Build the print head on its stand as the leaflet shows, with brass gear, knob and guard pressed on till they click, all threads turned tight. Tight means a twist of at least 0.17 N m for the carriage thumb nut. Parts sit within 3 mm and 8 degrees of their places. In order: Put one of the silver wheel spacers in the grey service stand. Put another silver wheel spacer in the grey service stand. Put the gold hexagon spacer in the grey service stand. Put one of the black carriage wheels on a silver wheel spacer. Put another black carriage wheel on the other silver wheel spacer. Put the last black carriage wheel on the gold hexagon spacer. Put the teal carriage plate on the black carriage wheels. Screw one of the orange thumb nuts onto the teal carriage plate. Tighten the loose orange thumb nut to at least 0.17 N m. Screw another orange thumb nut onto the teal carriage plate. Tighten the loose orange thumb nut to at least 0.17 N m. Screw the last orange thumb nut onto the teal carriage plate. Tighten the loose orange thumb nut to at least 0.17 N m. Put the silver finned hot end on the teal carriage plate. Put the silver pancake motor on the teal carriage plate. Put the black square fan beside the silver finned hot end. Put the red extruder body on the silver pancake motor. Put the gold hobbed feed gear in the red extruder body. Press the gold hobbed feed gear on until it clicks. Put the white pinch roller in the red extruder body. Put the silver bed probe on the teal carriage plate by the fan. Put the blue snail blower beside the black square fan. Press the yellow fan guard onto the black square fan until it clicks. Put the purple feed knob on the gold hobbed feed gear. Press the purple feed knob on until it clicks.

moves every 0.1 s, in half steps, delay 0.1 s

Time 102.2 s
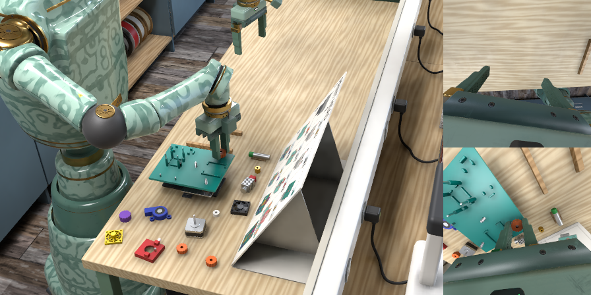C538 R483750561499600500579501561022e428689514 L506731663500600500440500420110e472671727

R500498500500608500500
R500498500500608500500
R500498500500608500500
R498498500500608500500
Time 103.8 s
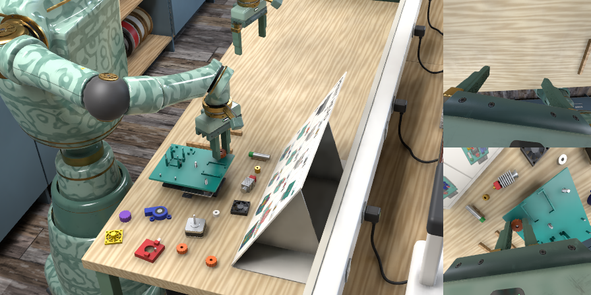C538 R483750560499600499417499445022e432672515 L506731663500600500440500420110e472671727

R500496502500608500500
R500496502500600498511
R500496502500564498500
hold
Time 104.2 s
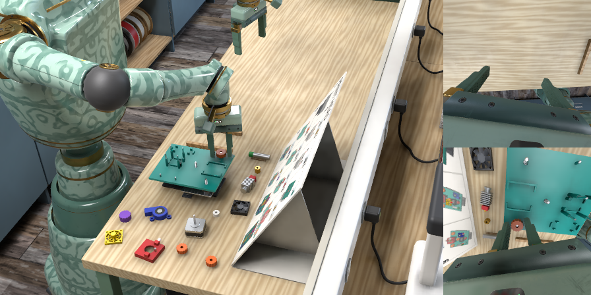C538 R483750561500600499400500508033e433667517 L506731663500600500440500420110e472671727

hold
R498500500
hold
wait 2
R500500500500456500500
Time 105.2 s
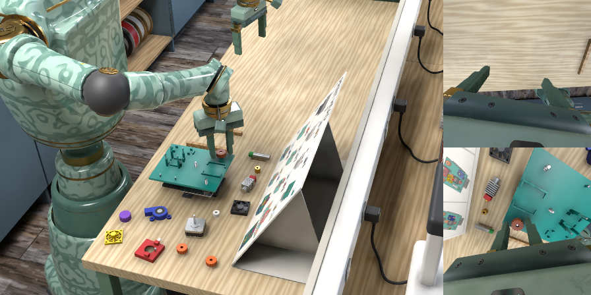C538 R483750560500600499413500450033e432672515 L506731663500600500440500420110e472671727

R500500500498392500500
R500500500498392500500
R500498500500392500500
R498500500500392502500
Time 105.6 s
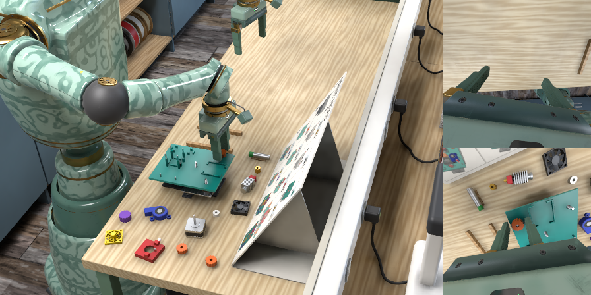C538 R483750561500600499476499403033e431677514 L506731663500600500440500420110e472671727

R498500500500392500500
R498500500500392500500
R498500500500392500500
R500498500498392500500
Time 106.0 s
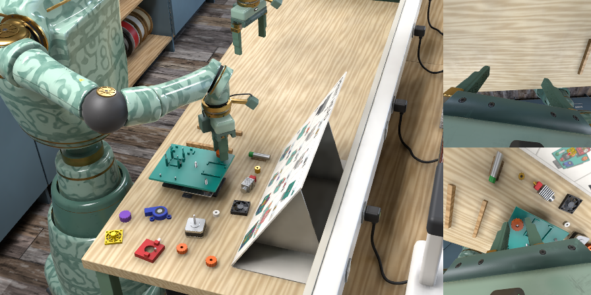C538 R483750560499600500553500415033e430682514 L506731663500600500440500420110e472671727

R500500500498392500500
R500500500500392500500
R498500500500392500500
R498498500500392500500
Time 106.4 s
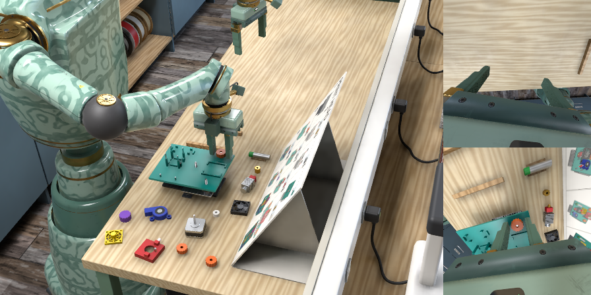C538 R483750560499600499598501479033e429686514 L506731663500600500440500420110e472671727

R498498500500392500500
R500500500500392500500
R500500500500392500500
R498500500500394500500
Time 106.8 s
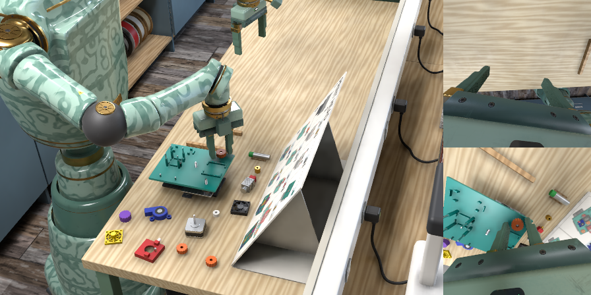C538 R483750560499600499583501556033e428690514 L506731663500600500440500420110e472671727

R498498502500394500500
R500500502500392500500
R500500500500392500500
R498500500500392500500
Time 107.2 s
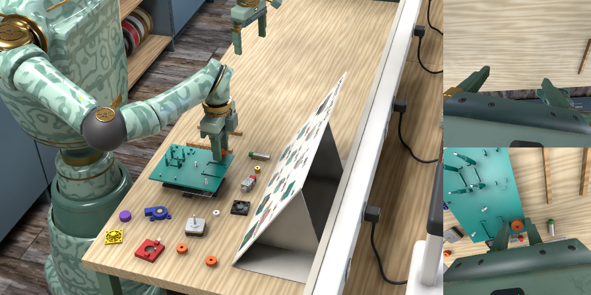C538 R483750561499600499518501598033e427694515 L506731663500600500440500420110e472671727

R498498500500392498500
R498500500500392500500
R500500500500392500500
R500500500500392500500
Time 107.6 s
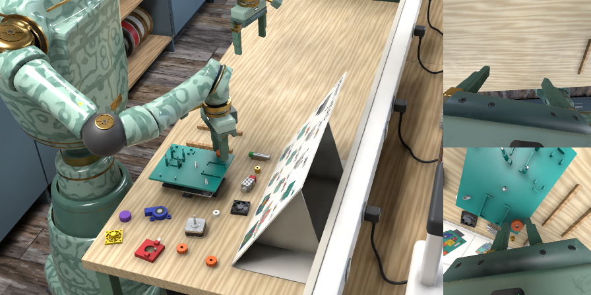C538 R483750560499600499450501587033e427697516 L506731663500600500440500420110e472671727

R498500500500400500500
R498498500500436500500
hold
hold
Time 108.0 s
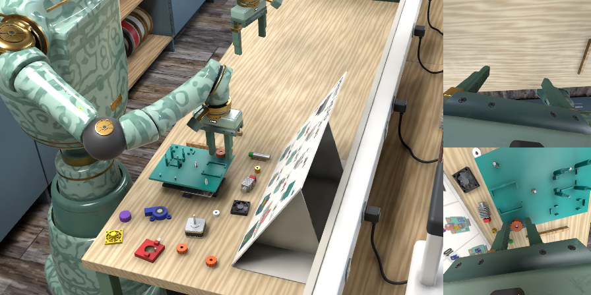C538 R483750560500600499407500536033e426700517 L506731663500600500440500420110e472671727

R500500500500500500479
hold
hold
hold
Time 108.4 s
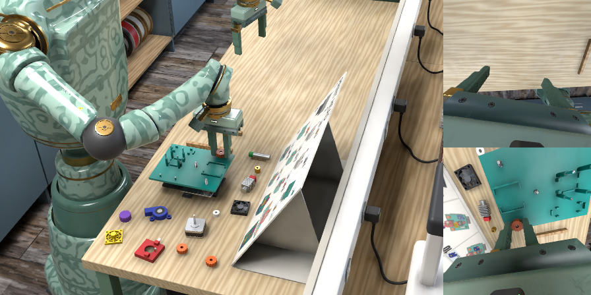C538 R483750560500600499407500536024e426700517 L506731663500600500440500420110e472671727

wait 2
R498500502500544500500
R498500502500590500500
R498500502500608500500
R500500502500608500500
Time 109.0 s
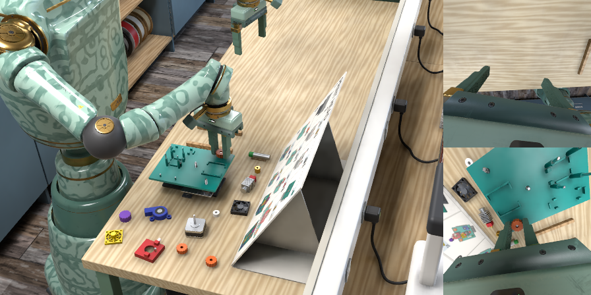C538 R483750560500600499429500571024e427697516 L506731663500600500440500420110e472671727

R500500500500608500500
R500498500500608500500
R500498500500608500500
R500498500500608500500
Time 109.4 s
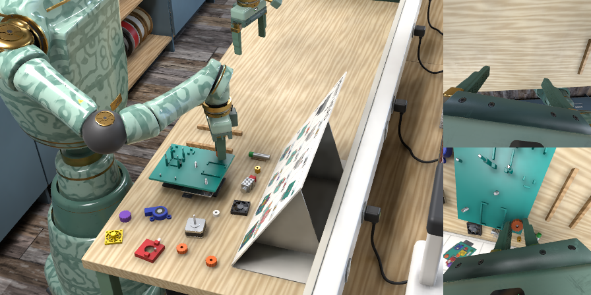C538 R483750561499600499502501600024e427693515 L506731663500600500440500420110e472671727

R500498500500608498500
R500498500500608498500
R500498500500608500500
R500498500500608500500
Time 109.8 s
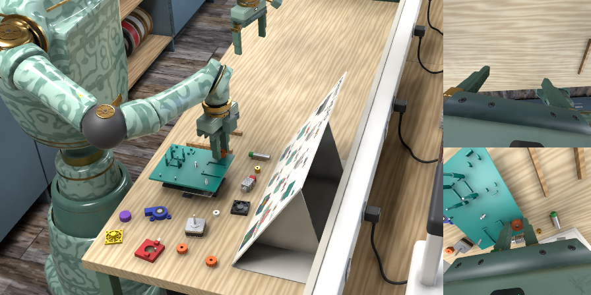C538 R483750561499600499573501568024e428689514 L506731663500600500440500420110e472671727

R500498500500608500500
R500498500500608500500
R500498500500608500500
R498498500500608500500
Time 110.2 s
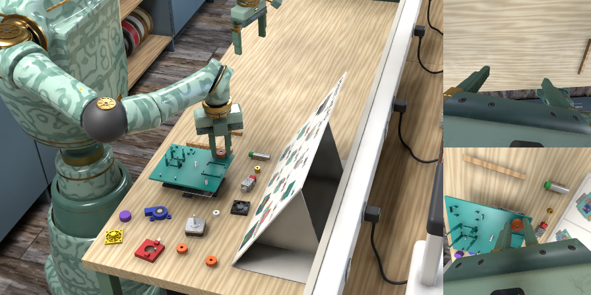C538 R483750561499600499600501495024e429685514 L506731663500600500440500420110e472671727

R498498500500608500500
R498498500500608500500
R498498500500608498500
R498498500500608500500
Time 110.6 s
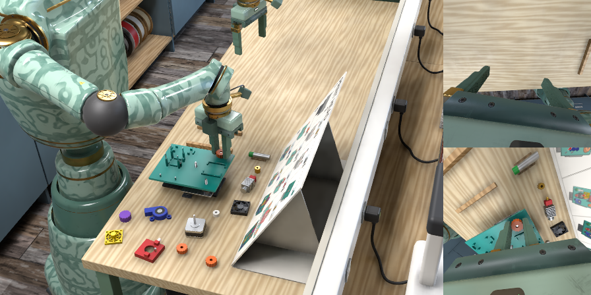C538 R483750561499600500566500425024e430680514 L506731663500600500440500420110e472671727

R498498500500608500500
R498498500500606500500
R498498500500606500500
R498498502500608500500
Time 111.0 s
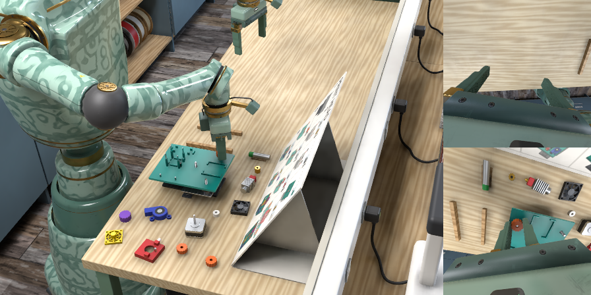C538 R483750560500600500502500400024e431677514 L506731663500600500440500420110e472671727

R498496502500608500500
R498496502500608500500
R498496502500608500500
R498496502500608500500
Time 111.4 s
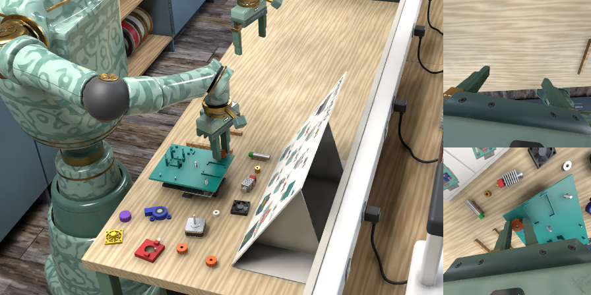C538 R483750560500600499430499429024e432672515 L506731663500600500440500420110e472671727

R500496502500608500500
R500496502500600500510
R500496502500564500509
R500496502500524500500
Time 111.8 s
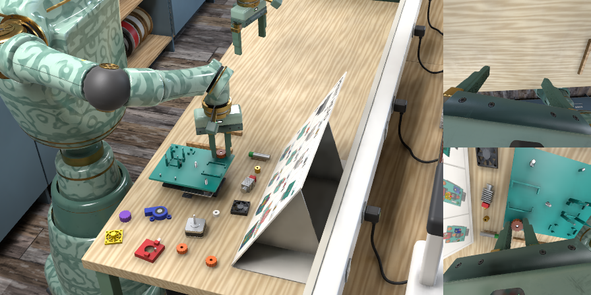C538 R483750560499600499400499499032e433668517 L506731663500600500440500420110e472671727

hold
R498500500
hold
hold
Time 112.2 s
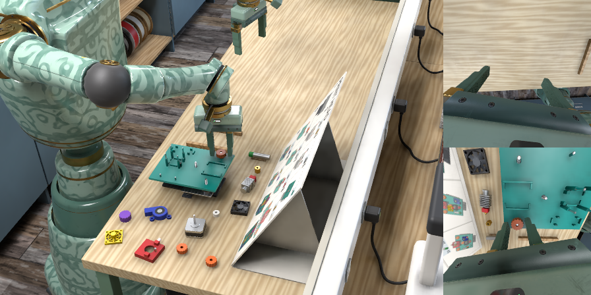C538 R483750561499600499400499509033e433667517 L506731663500600500440500420110e472671727

hold
R500500500500456500500
R500500500500412500500
R498500500500394500500
R498498498500394500500
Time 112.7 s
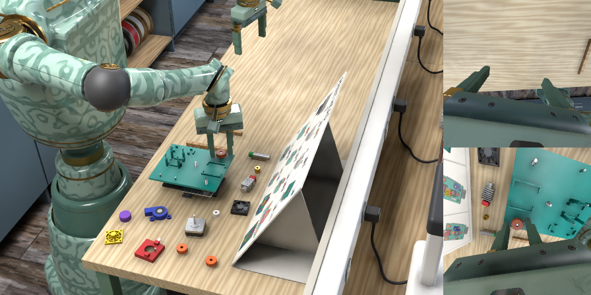C538 R483750561499600500405499468033e432670516 L506731663500600500440500420110e472671727

R498498500500392500500
R500500500500392500500
R500500500500394500500
R498500500498394500500
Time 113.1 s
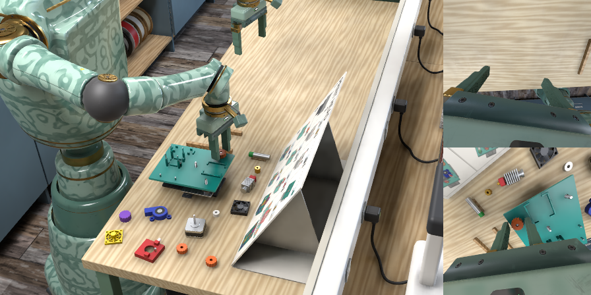C538 R483750561499600500448499415033e431674515 L506731663500600500440500420110e472671727

R498500500498392500500
R500498500500392500500
R500500500500394500500
R500500500500394500500
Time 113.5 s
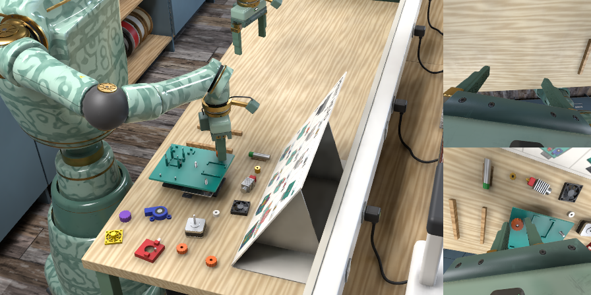C538 R483750561499600499524500403033e430679514 L506731663500600500440500420110e472671727

R498500500500392500500
R498498500500392500500
R498498500500394500500
R498500500500394500500
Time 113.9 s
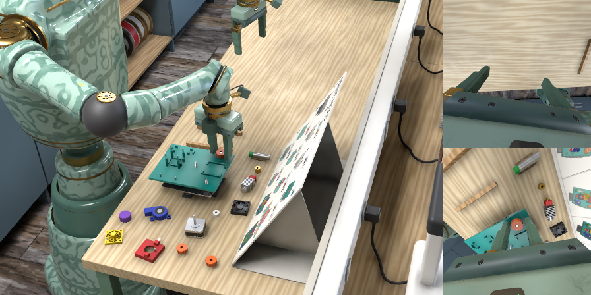C538 R483750560499600500591500458033e429684514 L506731663500600500440500420110e472671727

R500500500500394500500
R500500500500394500500
R500498500500392500500
R498500502500392498500
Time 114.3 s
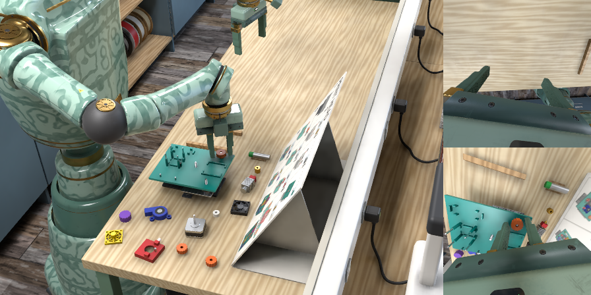C538 R483750560499600500594501535033e428688514 L506731663500600500440500420110e472671727

R498500502500392498500
R498500500500394500500
R500498500500394500500
R500500500500400500500
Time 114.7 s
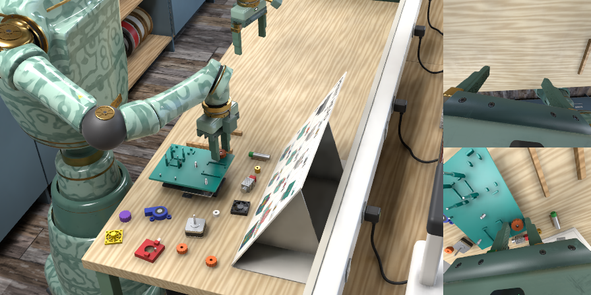C538 R483750560499600500549501587033e428691515 L506731663500600500440500420110e472671727

R500500500500436500500
R498500500
hold
R498498500500500498479
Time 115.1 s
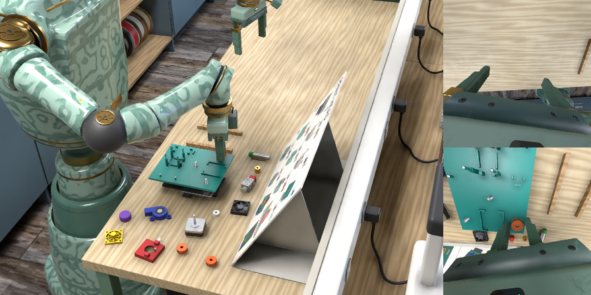C538 R483750560499600500503500600033e427694515 L506731663500600500440500420110e472671727

hold
hold
hold
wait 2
R500500500500544500500
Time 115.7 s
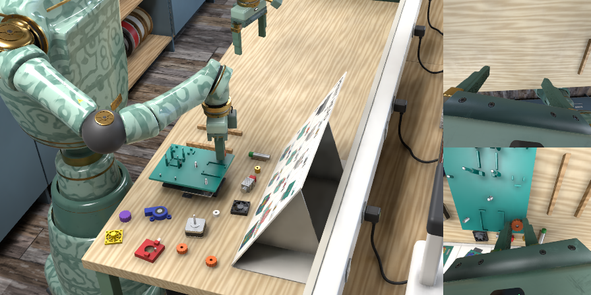C538 R483750561500600500503500600024e427694515 L506731663500600500440500420110e472671727

R500498500500588500500
R500498500500606500500
R500498500500606500500
R500498500500606500500
